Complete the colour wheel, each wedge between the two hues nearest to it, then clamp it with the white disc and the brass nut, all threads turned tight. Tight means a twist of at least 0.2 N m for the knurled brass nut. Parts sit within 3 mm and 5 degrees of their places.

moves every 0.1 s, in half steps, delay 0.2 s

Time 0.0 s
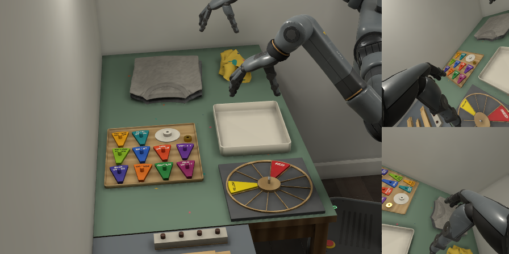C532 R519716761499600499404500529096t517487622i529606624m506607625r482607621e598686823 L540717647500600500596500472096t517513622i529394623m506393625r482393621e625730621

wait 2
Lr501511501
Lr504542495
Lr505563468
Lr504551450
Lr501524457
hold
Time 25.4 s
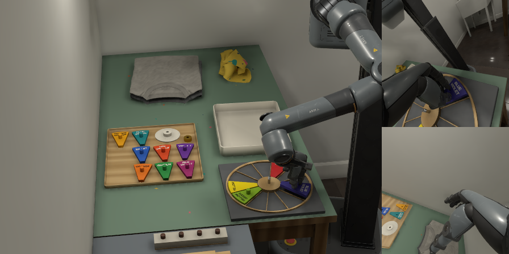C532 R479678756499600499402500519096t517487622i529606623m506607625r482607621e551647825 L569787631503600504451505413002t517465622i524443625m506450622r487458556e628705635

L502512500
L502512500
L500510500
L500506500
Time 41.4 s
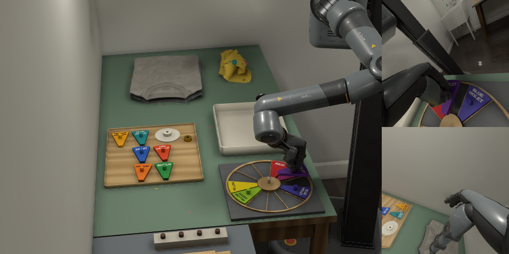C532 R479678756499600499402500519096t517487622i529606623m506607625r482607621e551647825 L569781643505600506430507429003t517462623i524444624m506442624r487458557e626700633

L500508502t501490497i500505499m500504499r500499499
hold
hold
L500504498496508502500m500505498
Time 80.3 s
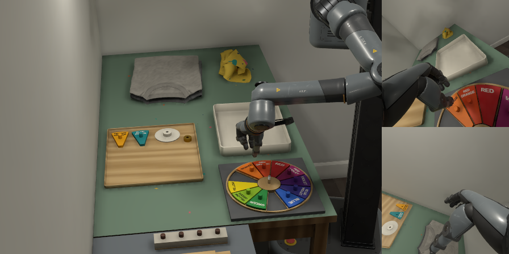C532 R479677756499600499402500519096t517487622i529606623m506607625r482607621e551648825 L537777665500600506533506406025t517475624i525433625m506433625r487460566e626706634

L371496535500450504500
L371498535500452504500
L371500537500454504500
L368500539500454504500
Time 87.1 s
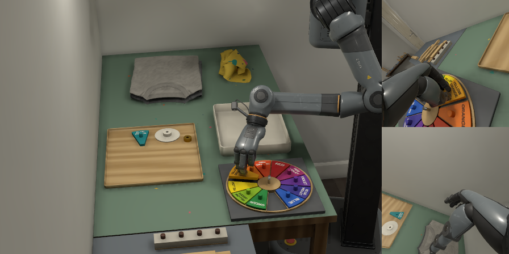C532 R479678756499600499402500519096t517487622i529606623m506607625r482607621e551648825 L532787650497600493541508591002t516463623i524448625m506442625r487458557e634739670

L500512500
L502512502
L502512502
L500508500
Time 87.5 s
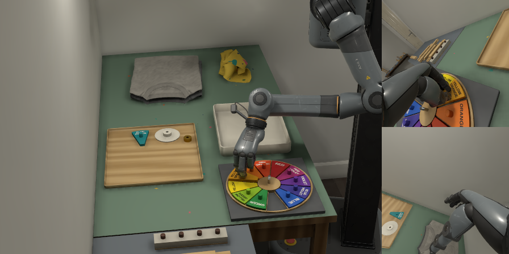C532 R479678756499600499402500519096t517487622i529606623m506607625r482607621e551648825 L532789650498600493542507590002t516463623i524448625m506442625r487458557e634739670

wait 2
Lt501492498i500503499m500505498
L500500500t499500500i500501500m500501500
Lt500501500i500499500m500499500
Lt500501500i500498500m500498500
Lt500502500i500497500m500498500
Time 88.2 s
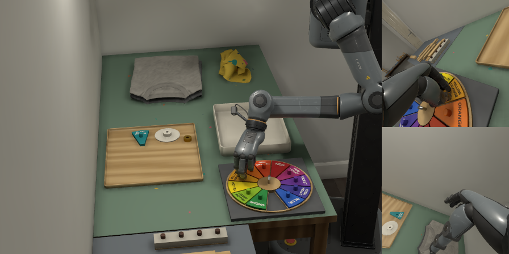C532 R479678756499600499402500519096t517487622i529606623m506607625r482607621e551648825 L532791650498600493542507590004t516465624i524447625m506441625r487458557e634740670

Lt500503500i500497500m500498500
Lt501507499i501487500m500494499r500501504
R500500500 Lt501508500i501490500r500501505
Lt501508500i501494500m500498500r500501505
Lr500501506
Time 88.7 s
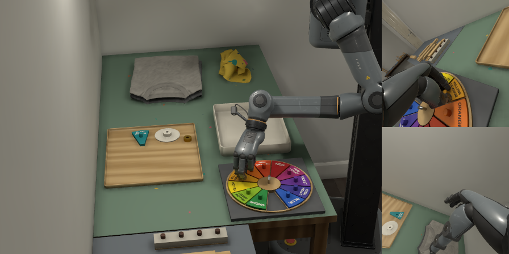C532 R479678756499600499402500519096t517487622i529606623m506607625r482607621e551648825 L532791650498600493542507590008t516466623i524444625m506438625r487458557e634740670

L500488500t500504500i500497500m500498500
L500466500t500501500
L485448506500502500500
L458440515500506500500t500499500r500500501e458510483
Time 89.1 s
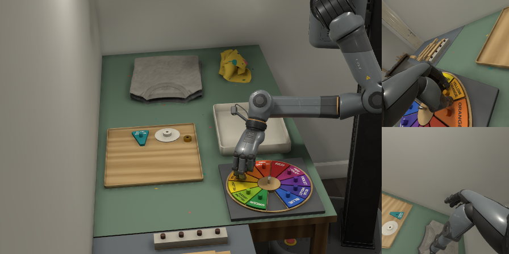C532 R479678756499600499402500519096t517487622i529606623m506607625r482607621e551648825 L532790650498600493542507590023t517475623i525435625m506435625r487460565e634739670

L426446525500510500500e426520479
L403460537500514500500e403528486
L392474548500516500500e392528497
L391484555500514502500e391522505
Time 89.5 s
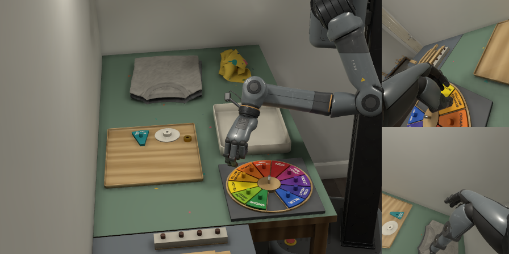C532 R479677756499600499402499519096t517487622i529606623m506607625r482607621e551647825 L523778653497600493546507589026t517474623i525432625m506432624r487460567e626742667

L392492562500514502500e392516513
L397498568500514502500e397512520
L401498573500514502500e402506527
L404500577500512502500e403500533
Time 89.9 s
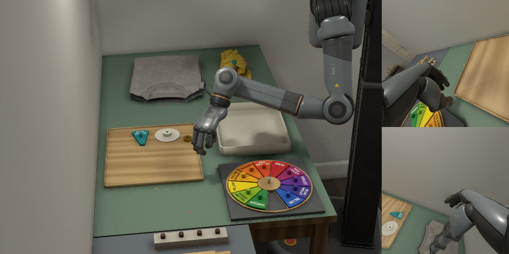C532 R479678756499600499402500519096t517487622i529606623m506607625r482607621e551647825 L500775665496600494555507583025t517474623i525432625m506432624r487460567e602747668

L408500580500512500500
L411502584502512500500
L413504588502512502500
L419506591500510502500
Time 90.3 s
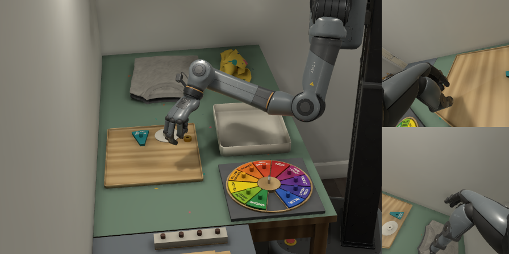C532 R479678756499600499402500519096t517487622i529606623m506607625r482607621e551648825 L479775681496600493562508578025t517474623i525432625m506432624r487460567e581747675

L422508595500510502500
L426512598502512502500
L435520589502510502500
L449528572500508500500
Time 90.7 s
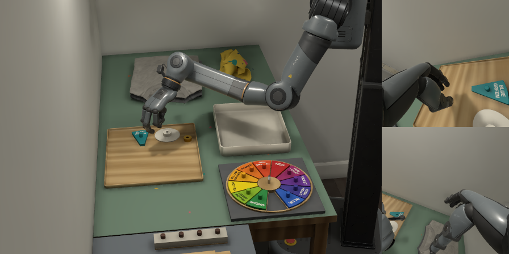C532 R479678756499600499402500519096t517487622i529606623m506607625r482607621e551648825 L461776700495600494568508573025t517474623i525432625m506432624r487460567e563743687

L468536551
L487538523
L500532502502500502500
hold
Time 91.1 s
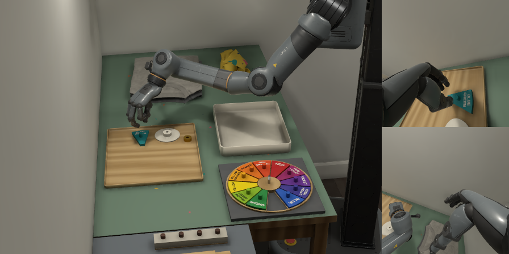C532 R479678756499600499402500519096t517487622i529606623m506607625r482607621e551648825 L449781716495600494572508569025t517474623i525432625m506432624r487460567e552737699

L502504498
hold
hold
L502510502
